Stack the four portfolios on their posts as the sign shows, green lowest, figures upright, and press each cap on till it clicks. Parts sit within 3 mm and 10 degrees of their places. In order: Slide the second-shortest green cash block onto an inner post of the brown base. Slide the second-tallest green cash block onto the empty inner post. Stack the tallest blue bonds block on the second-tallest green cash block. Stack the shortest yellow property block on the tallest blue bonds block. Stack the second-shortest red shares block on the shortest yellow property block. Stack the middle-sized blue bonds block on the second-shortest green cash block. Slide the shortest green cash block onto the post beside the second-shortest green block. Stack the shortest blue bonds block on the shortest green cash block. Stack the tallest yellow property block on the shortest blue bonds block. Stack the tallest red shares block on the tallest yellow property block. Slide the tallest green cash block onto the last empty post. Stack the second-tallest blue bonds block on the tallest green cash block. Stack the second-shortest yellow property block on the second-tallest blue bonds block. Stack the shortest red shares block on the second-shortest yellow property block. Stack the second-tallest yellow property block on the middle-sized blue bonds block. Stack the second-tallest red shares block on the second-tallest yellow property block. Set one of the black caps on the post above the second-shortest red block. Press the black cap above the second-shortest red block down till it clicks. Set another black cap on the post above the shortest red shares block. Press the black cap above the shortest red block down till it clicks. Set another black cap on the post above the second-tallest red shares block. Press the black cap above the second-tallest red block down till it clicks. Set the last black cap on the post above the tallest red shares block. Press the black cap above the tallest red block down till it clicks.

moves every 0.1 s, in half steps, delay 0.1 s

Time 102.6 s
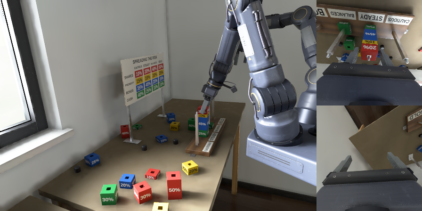C517 R631544611489599513424500435110e680483537 L549584503467593516456500410063e568470443

Le464512493
Le464514493
Le464514493
Le466514494
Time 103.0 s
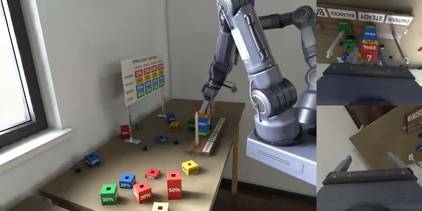C517 R631544611489599513424500435110e680483537 L549584503467593516456500410063e563472441

Le465516495
Le465518495
Le463518495
Le460522496
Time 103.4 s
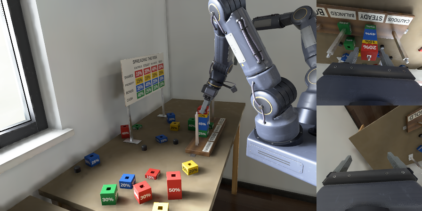C517 R631544611489599513424500435110e680484537 L549584503467593516456500410063e555475439

Le460524496
Le458526497
Le456528496
Le453534497
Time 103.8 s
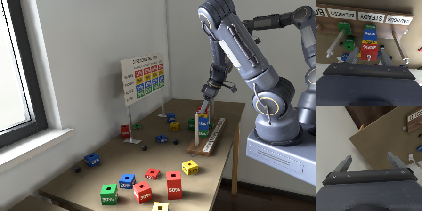C517 R631544611489599513424500435110e680483537 L549584503467593516456500410063e547480437

Le451540498
Le451544498
Le461536500
hold
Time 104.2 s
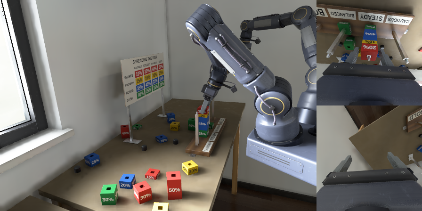C517 R631544611489599513424500435110e680483537 L549584503467593516456500410063e537488436

hold
hold
L498468499
L489438495501502503500
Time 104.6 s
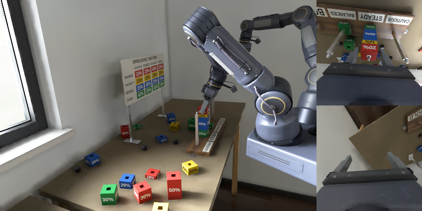C517 R631544611489599513424500435110e680483537 L549584503467593516456500410063e534489436

L463428484503502503500e540464430
L435440473503504503500e547468418
L412466466502506505500e548474425
L403490461502506505500e539482443
